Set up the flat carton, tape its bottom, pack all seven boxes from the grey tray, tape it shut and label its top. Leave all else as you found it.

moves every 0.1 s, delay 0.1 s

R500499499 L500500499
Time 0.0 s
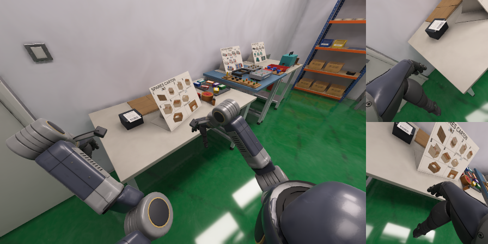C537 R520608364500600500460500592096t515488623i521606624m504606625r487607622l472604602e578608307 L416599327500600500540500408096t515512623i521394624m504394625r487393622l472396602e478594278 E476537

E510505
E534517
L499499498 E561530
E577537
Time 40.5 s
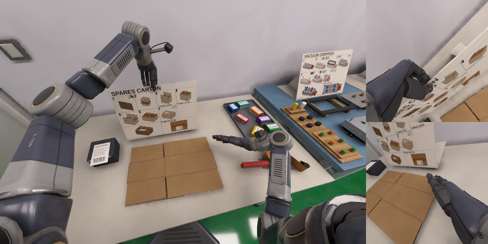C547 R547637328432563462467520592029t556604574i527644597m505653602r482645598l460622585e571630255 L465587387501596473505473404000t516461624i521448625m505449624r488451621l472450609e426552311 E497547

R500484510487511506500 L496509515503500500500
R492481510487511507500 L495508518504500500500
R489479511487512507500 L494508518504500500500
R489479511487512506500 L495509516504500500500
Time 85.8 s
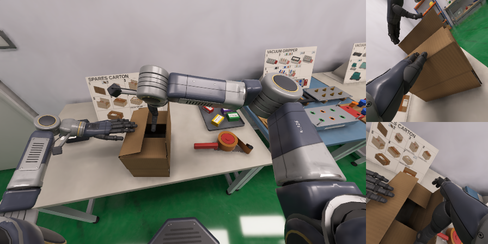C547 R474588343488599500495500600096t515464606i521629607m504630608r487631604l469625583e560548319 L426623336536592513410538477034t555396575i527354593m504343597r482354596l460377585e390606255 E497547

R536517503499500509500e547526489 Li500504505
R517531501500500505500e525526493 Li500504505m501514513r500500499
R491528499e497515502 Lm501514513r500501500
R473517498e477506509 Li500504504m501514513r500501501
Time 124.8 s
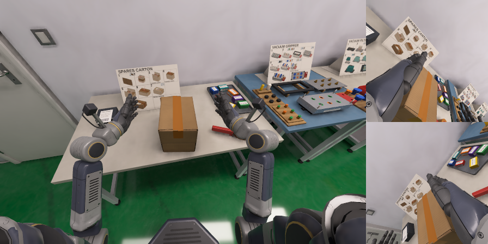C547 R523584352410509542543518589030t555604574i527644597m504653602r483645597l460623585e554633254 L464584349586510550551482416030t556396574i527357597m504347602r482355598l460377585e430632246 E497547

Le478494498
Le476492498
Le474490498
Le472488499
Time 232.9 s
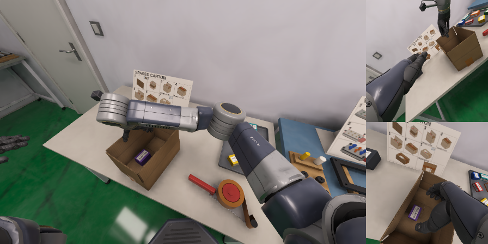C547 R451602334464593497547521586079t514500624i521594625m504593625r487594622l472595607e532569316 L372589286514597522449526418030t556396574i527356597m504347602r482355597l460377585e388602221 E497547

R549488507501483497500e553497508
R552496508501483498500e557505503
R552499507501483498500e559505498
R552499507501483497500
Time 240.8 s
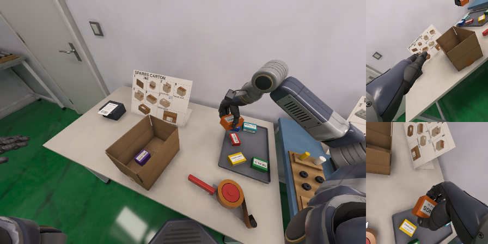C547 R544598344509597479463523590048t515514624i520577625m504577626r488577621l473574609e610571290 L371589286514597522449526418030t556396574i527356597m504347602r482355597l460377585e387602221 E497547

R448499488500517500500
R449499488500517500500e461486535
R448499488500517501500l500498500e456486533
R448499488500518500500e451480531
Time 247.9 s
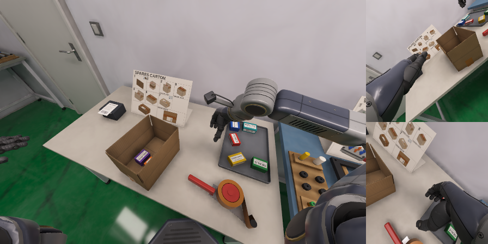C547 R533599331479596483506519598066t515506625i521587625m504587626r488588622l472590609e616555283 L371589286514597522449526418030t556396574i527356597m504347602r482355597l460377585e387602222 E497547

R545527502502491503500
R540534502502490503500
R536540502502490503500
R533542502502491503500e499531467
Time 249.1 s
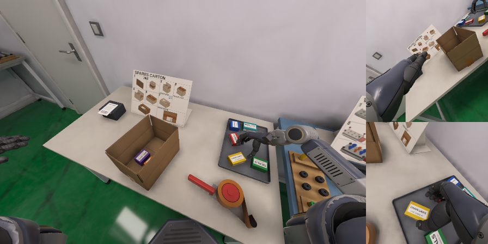C547 R574637333473594481471510595066t515506625i521587625m504587626r488588622l472590609e620588244 L371589286514597522449526418030t556396574i527356597m504347602r482355597l460377585e387602222 E497547

R500500499
R500503499
R500519500
R500535501e493514501
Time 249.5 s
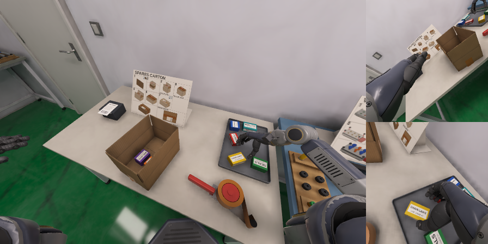C547 R574637333474595481471510595066t515506625i521587625m504587626r488588622l472590609e620588244 L371589286514597522449526418030t556396574i527356597m504347602r482355597l460377585e387602222 E497547

R500539500e492515501
R500535499e492515500
R500527499e494512500
R500518499
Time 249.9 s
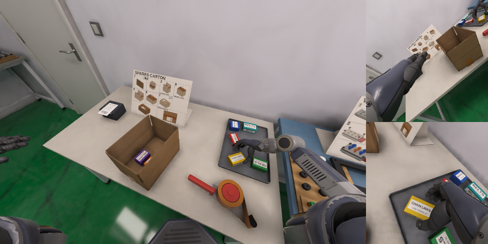C547 R573653334473595481470511595066t515506625i521587625m504587626r488588622l472590609e617595245 L371590286514597522449526418030t556396574i527356597m504347602r482355597l460377585e387602222 E497547

R501509499
R500503499
hold
hold
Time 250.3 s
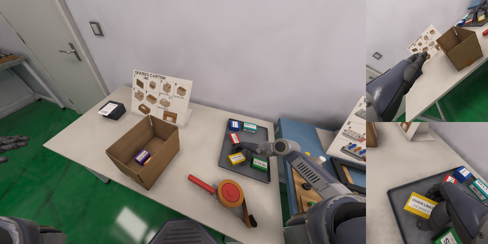C547 R573658334474595482471510595066t515506625i521587625m504587626r488587622l472590609e616597245 L371589286514597522449526418030t556396574i527356597m504347602r482355597l460377585e387602222 E497547

Rr499501500
Rt500504500i500496500m500496500r499496500l500494500
Rt500511500i500488500m500488500r499488500l500486500
Rt500511500m500488500r500488500l500488500
Rt500510500i500495500m500494500r500494500l500495500
Rt500499500r500494500l500497500
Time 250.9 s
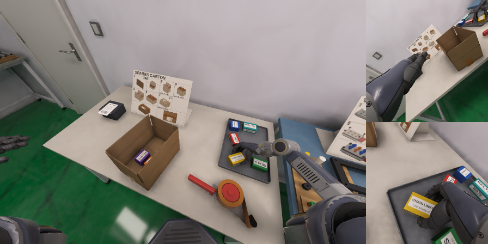C547 R573658334474595481471510595049t515514625i521577626m504578626r487578622l472577609e616597244 L371589286514597522449526418030t556396574i527356597m504347602r482355597l460377585e387602222 E497547

Rt501511499i500494499m500496499r500498500l500497500
Rt502524495i500487498m500493498r500497499
Rt502534491i500483496m500491497r501496499
R500496499t502531492
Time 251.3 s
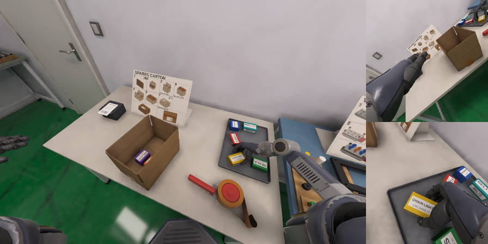C547 R573658334474595481470510595046t515515625i521576625m504576626r487576622l472574609e616597244 L371589286514597522449526418030t556396574i527356597m504347602r482355597l460377585e387602222 E497547

R499476500t502531492i499482496m501489497l500497500
R497455500500502500500t501528493i499483497
R492446500500505500500t500525494i499484497m500490498r500496499e512476503
R488446501500507500500t500523495i500486497m500491498r500497500e511476506
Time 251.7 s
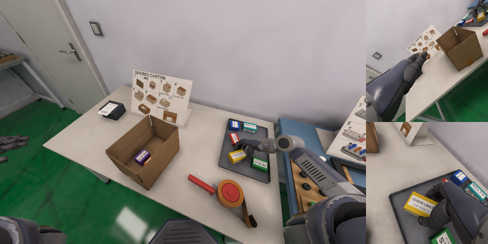C547 R573648334474595482472510595045t516516625i521576625m504576625r488576622l472572609e618593244 L371589286514597522449526418030t556396574i527356597m504347602r482355597l460377585e387602222 E497547

R485446501500508501500t500520496i500488498m500492499e510476508
R485447501500508501500t500519496i500489498r500498500e509475510
R486447501500508500500t499518497m501493499e508473513
R485447501500508500500t499517497i500490498e507471516
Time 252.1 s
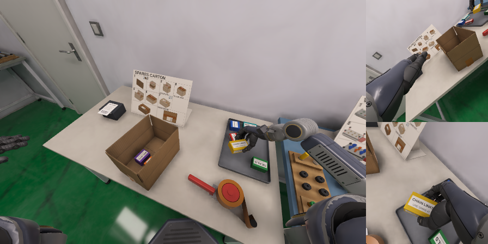C547 R567625335472595485483510598045t516516624i521575625m504576626r487576622l472571609e622582247 L371589286514597522449526418030t556396574i527356597m504347602r482355597l460377585e387602222 E497547

R483448502500508501500e505469520
R479452503500509501500
R467465504499509501500
R455480506499509500500t500518497
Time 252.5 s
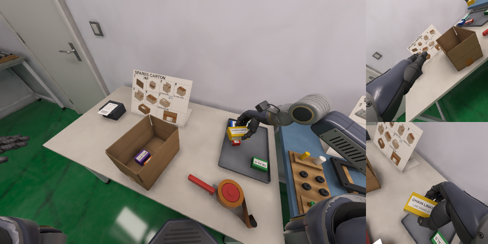C547 R559603336470595489496510599045t515515624i521575625m504576626r487576622l472571609e625569255 L371589286514597522449526418030t556396574i527356597m504347602r482355597l460377585e387602222 E497547

R448491507500510500500e486479552
R447496507501510501500e480479554
R447499506500510501500e473482555
R447499507500510501500e464486557
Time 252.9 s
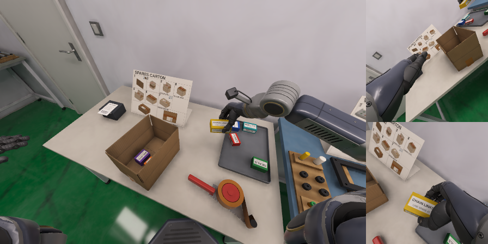C547 R538598339469595493510510599045t515515624i521575625m504576626r487576622l472571609e619559277 L371589286514597522449526418030t556396574i527356597m504347602r482355597l460377585e387602222 E497547

R447499507500510500500e458486555
R447499507500509500500e450488551
R447499507501509500500e447491545
R447499507501510501500e443493539
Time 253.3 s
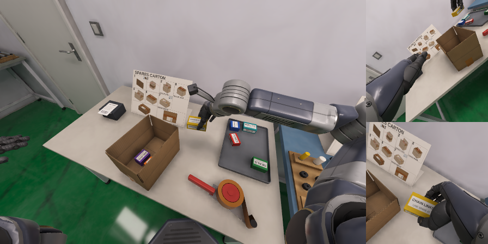C547 R514598343468595497524511597045t515515624i521575625m504576626r487576622l472571609e601553301 L371589285514597522449526418030t556396574i527356597m504347602r482355597l460377585e387602222 E497547

R447499506500510501500e439495533
R447499506500509500500e439494526
R447499507500509500500e437497520
R447498507501510501500e436499514
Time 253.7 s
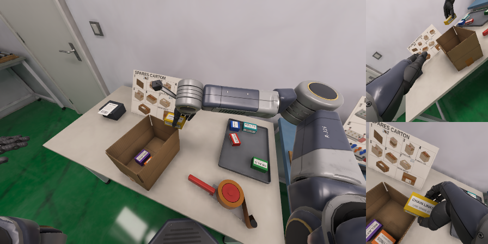C547 R491598347468595502537511592045t515515624i521575625m504576626r487576622l472571609e575550315 L371589285514597522449526418030t556396574i527356597m504347602r482355597l460377585e388602221 E497547

R447500506501510501500e437500508
R450504506500509500500e439503502
R459517505500507500500e450508498
R470532503501505500500
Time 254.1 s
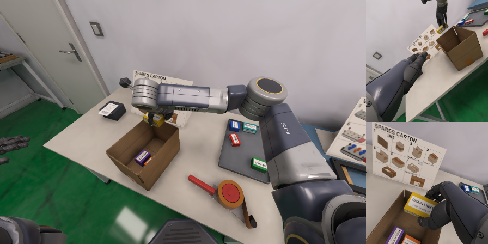C547 R468599351469595507551511586045t515515624i521575625m504576626r487576622l472571609e548551319 L371590285514597522449526418030t556396574i527356597m504347602r482355597l460377585e388602221 E497547

R485544502
R497551500e493526499
R503554499500500501500e499528499
R503554498e498527498
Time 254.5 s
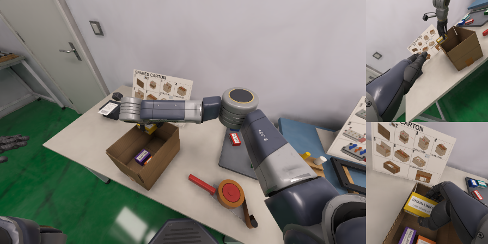C547 R459617352470595509555510583045t515515624i521575625m504576626r487576622l472571609e538560318 L372590285514597522449526418030t556396574i527356597m504347602r482355597l460377585e388602221 E497547

R502554498e495529496
R500552499t501518497m500493498e494528494
R501549499e493524494
R502544499e493521494
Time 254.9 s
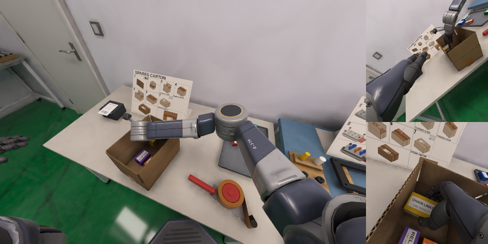C547 R459641352469595508555510583045t515515624i521575625m504576626r487576622l472571609e536573317 L371590285514597522449526418030t556396574i527356597m504347602r482355597l460377585e388602221 E497547

R502532499t501519497r501497499
R501521498
R501509499
R501502499r500498500
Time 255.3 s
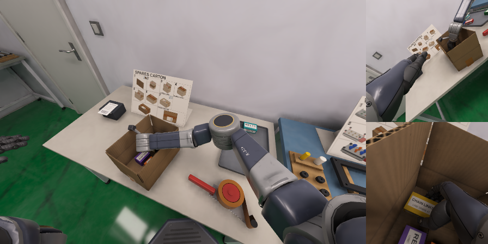C547 R459656352469595509555510583045t516515624i521575625m504576626r488576621l472571609e534580314 L372589285514597522449526418030t556396574i527356597m504347602r482355597l460377585e388602221 E497547

hold
hold
Rt500510499i500495499m500497499r500499500
Rt500499500i500499500m500499500r500500499
Rt500499500i500502500m500501500r500502500l500502500
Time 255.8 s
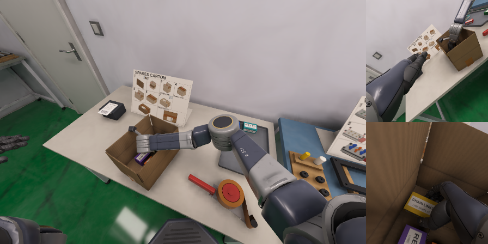C547 R459657352469595509555510583046t516514625i521575625m504576626r488576622l472571609e533580314 L372589285514597522449526418030t556396574i527356597m504347602r482355597l460377585e388602222 E497547

Rt500498500i500503500m500503500r500503500l500503500
Rt500497500i500504500m500504500r500504500l500505500
Rt500493500i500508500m500509500r500508500l500512500
Rt500492500i500510500m500510500r500510500l500517500
Rt500495500
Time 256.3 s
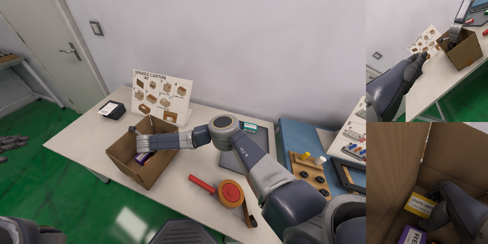C547 R459657352469595509555510583056t516510625i521580625m504581626r488581621l472578609e533580314 L372589285514597522449526418030t556396574i527356597m504347602r482355597l460377585e388602222 E497547

Rr500506500l500505499
Rm500504499r500505500
hold
Rt499500499m500504499
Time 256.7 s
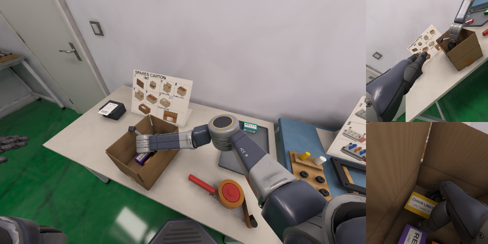C547 R459657352469595509555510583067t515505625i521588625m504587626r488588621l473588610e533580314 L372589286514597522449526418030t556396574i527356597m504347602r482355597l460377585e388602222 E497547

R502489500r499503501l499504499
R502470500
R501454500r500499500e507477507
R501448499r500497500e506472507
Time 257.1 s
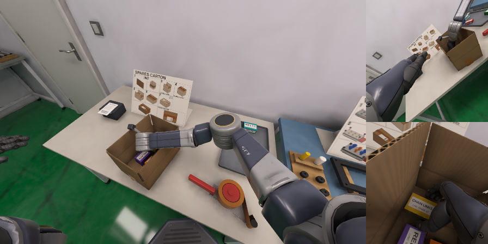C547 R459651352469595509555510583068t515505624i521588625m504589625r487592622l473589609e535578315 L372589285514597522449526418030t556396574i527356597m504347602r482355597l460377585e388602222 E497547

R501446499t500500501m500501500e505473506
R501447499e504473505
R501447499e503473503
R501446499m500500501e503473502
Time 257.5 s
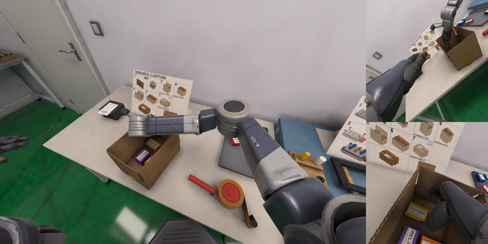C547 R459628352469595509555510583069t514505624i521588625m504590625r487589622l472591609e537565318 L371589285514597522449526418030t556396574i527356597m504347602r482355597l460377585e388602222 E497547

R504447500m500499500e504474501
R509450501500499499500m500498500e507477501
R520457504500498498500e517476501
R535471508499498498500
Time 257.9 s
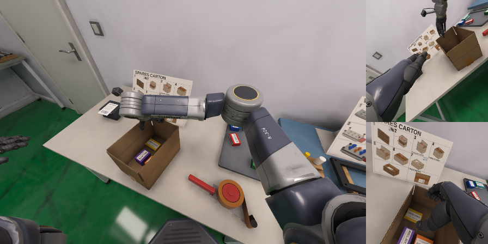C547 R461607352469595509554510583068t514505625i521588625m504589625r487589622l472591609e540555319 L372590285514597522449526418030t556396574i527356597m504347602r482355597l460377585e388602222 E497547

R546484511499498497500
R550492512500498497500e544493499
R551498512500498497500
R551500512499498497500
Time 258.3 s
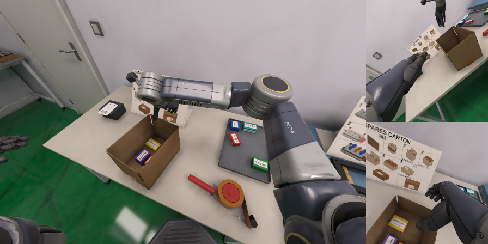C547 R479598357473596507552508585068t515505625i521588625m504588625r487589622l472591609e556549319 L372589285514597522449526418030t556396574i527356597m504347602r482355597l460377585e388602221 E497547

R551500512499498497500e543498491
R551500512499498497500
R551499512500498497500
R551499512500498497500e537501485
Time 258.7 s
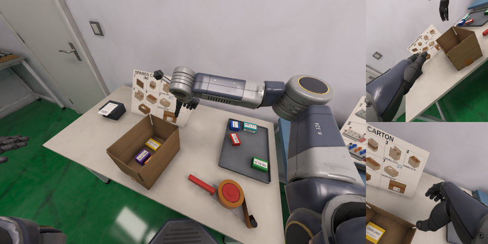C547 R501598362477597505550507586068t515505625i521588625m504588625r487589622l472591609e575548315 L371589285514597522449526418030t556396574i527356597m504347602r482355597l460377585e388602222 E497547

R551499512500498497500e535499483
R551499512499498497500e534499481
R551500512499498497500e530500481
R551499512500498497500e528501480
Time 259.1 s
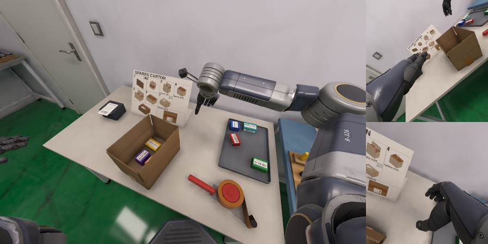C547 R523598368481598504547505588068t515505625i521588625m504588625r487589622l472591609e591549308 L371590285514597522449526418030t556396574i527356597m504347602r482355597l460377585e388602222 E497547

R551499512500498497500e525500480
R551499512500498497500e523501480
R551500512500498497500e521504481
R551502512500498497500e518504482
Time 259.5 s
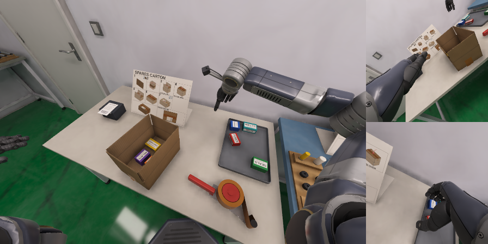C547 R545598374486599503545504589068t515505625i521588625m504588625r487589622l472591609e603549299 L371589285514597522449526418030t556396574i527356597m504347602r482355597l460377585e387602222 E497547

R550507512500498497500e515505484
R548514511500498497500
R545521510500499497500
R541529509500499497500
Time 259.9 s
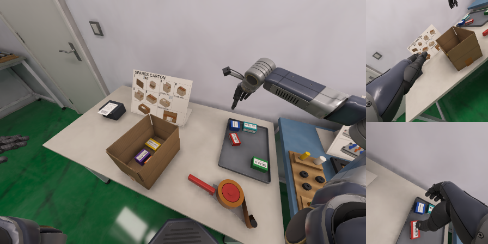C547 R567601379490599502541503591068t515505625i521588625m504588625r487589622l472591609e610552291 L371589285514597522449526418030t556396574i527356597m504347602r482355597l460377585e387602222 E497547

R538533509500498497500e506518494
R536535509500498497500e504515495
R537536508500498497500
R536537507500498497500
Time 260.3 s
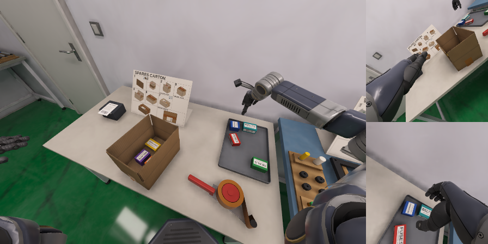C547 R584615383494600501539502592068t515505625i521588625m504588625r487589622l472591609e613559288 L371589285514597522449526418030t556396574i527356597m504347602r482355597l460377585e387602222 E497547

R536535508500498497500
R535536508500498497500e496518503
R527528506500499497500
R513513502
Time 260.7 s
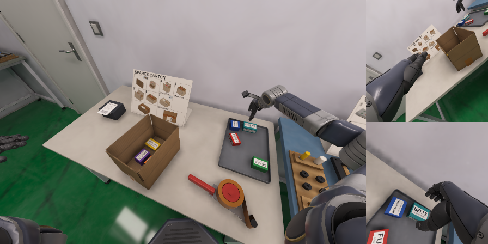C547 R600631387499600500536501593068t515505625i521588625m504588625r487589622l472591609e612568287 L371589285514597522449526418030t556396574i527356597m504347602r482355597l460377585e387601222 E497547

hold
R499498499501500500500
hold
R501509501t501501500i500499500m500499500l500499500
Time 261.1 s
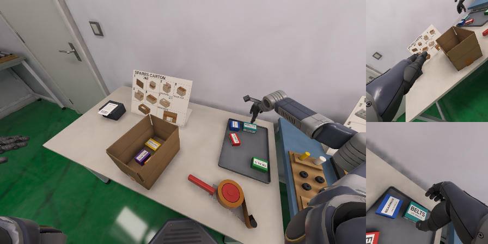C547 R603635388500600500536500593068t515505625i521588625m504588625r487589622l472591609e612570287 L371589285514597522449526418030t556396574i527356597m504347602r482355597l460377585e387602222 E497547

R504528503500498500500t501506500i499496500m500498500
R505539503t500501500i500499500m500499500
R503538501i500501500e491518505
R500531499m500501500e492514505
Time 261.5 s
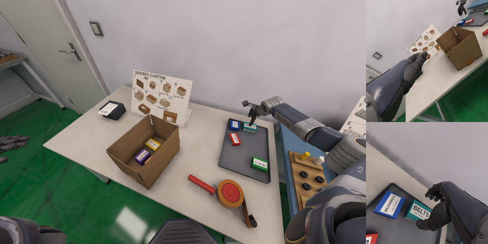C547 R604645389500600500534500594063t515508625i521585625m504587625r487589622l472590609e610576289 L371589285514597522449526418030t556396574i527356597m504347602r482355597l460377585e387602222 E497547

R500523498e494511503
R500513499
R500505499
hold
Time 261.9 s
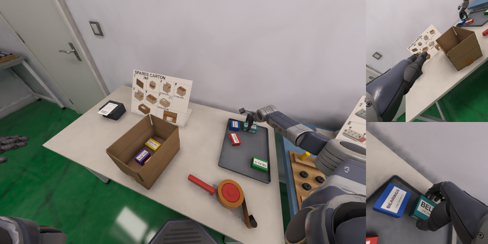C547 R604655389500600500534500594066t515507625i521587625m504588625r487589622l472590609e607580290 L371589285514597522449526418030t556396574i527356597m504347602r482355597l460377585e387602222 E497547

hold
hold
Rt500507500i500491500m500492500r500492500l500493500
Rt500510500i500489500m500488500r500489500
Rt500501500i500499500m500499500r500494500
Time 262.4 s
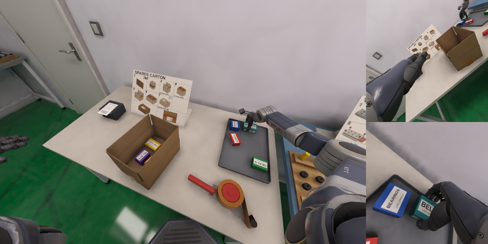C547 R604656389500600500534500594061t515509625i521583625m504587626r487585622l473585609e607581290 L371589285514597522449526418030t556396574i527356597m504347602r482355597l460377585e387602222 E497547

Rt500504499i500501500m500499499
R500500498t501516498i499494500m500496499
Rt502529495i499486499m500491499
R499488499t502527495i499485498m500490499r501494499
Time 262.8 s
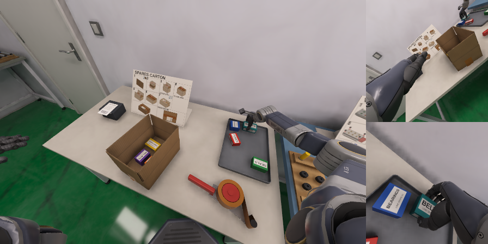C547 R604656389500600500534500594054t515515624i521582626m504587625r487582622l472583609e607580290 L371589285514597522449526418030t556396574i527356597m504347602r482355597l460377585e387602222 E497547

R497466498t502529492i500478496m500488498l500497500
R494450497i500477496l500493500e511475496
R488447495500501500500r500494499e510471496
R484448494500502500500t501528493i500480497m500492499e507472498
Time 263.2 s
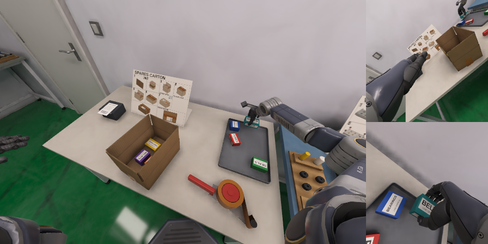C547 R602641388500600500534500594049t516516624i521580625m504581625r488580622l473578609e610575288 L371589285514597522449526418030t556396574i527356597m504347602r482355597l460377585e387602221 E497547

R482448493t500526494i500483497m500493499e505473499
R482448493500502501500t500523495i500485498m500494499e503473500
R483449494t499520496i500487498m500495499r500496500e501473502
R482450493500502500500t499518497i500488499m500496500r500497500e499474502
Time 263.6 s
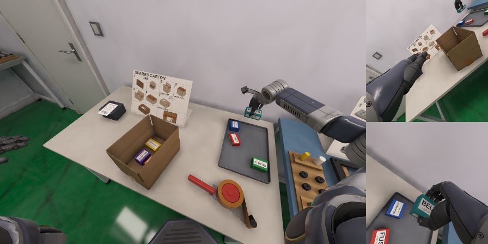C547 R595619386500600501537499593050t516515624i521580625m504580625r487580621l473576609e613563287 L371590285514597522449526418030t556396574i527356597m504347602r482355597l460377585e387602222 E497547

R479451492499502500500t499517498e496473504
R472459490499502500500t500516498i500489499e494474505
R461473486500502500500m500497500e492482508
R454486483500502500500e491488510
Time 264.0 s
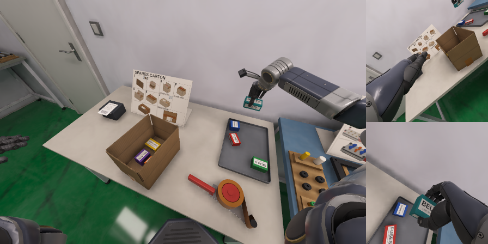C547 R584600382500600500540500592051t514514624i521579626m504580625r487580622l473576609e612551288 L371589285514597522449526418030t556396574i527356597m504347602r482355597l460377585e387602222 E497547

R451495482500502500500e488490513
R450499482500502500500t501518497m501497499e485492516
R450499482499502501500e482495519
R450499482499502501500e479495521
